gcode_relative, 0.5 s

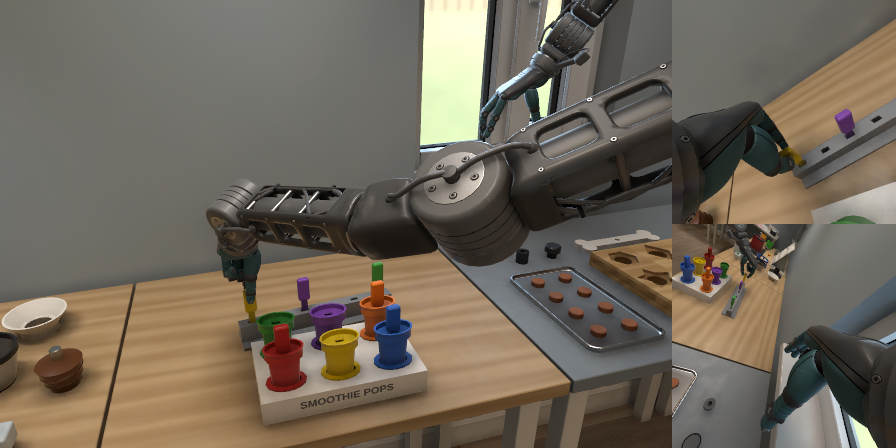R 355 -379 293, 0 0 -100, 91 42 0, 96, tips 15 -12 123, 21 106 124, 4 106 125, -13 107 122. L 718 167 103, 1 1 -100, -70 71 0, 5, tips 15 -32 125, 15 -61 126, 7 -43 74, -10 -40 66. Base. Camera 235 801 568, 40 -83 -40, -91 -42 -4

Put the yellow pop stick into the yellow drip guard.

T2 G91 G1 X-0.1 Y-0.4 Z-2.0 A0.0 B0.0 C0.0 S0.0
T2 M100 (thumb) 1.1 -7.1 -2.5
T2 M100 (index) 1.5 7.7 -2.2
T2 M100 (middle) 0.1 -0.4 -1.5
T2 M100 (ring) 0.0 0.2 -1.4
